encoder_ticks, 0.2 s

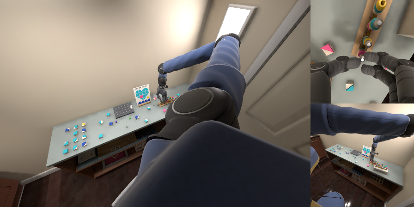R joints 55 92 -88 102 -58 -6 -64, 441 -762 71, 0 0 -100, -95 30 0, 3, tips 0 -15 158, 15 13 161, -15 8 159. Torso joints 915. Base. Head -58 48. Camera 94 -79 879, 35 -57 -75, -85 -52 0
2674,3097,1052,3207,1388,1985,1317,3,0,-15,158,15,13,161,-15,8,159,915,0,0,2048,1382,2594

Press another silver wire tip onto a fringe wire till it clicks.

2671,3095,1050,3205,1393,1983,1316,0,0,-13,157,15,9,159,-15,8,159,915,0,0,2048,1383,2594
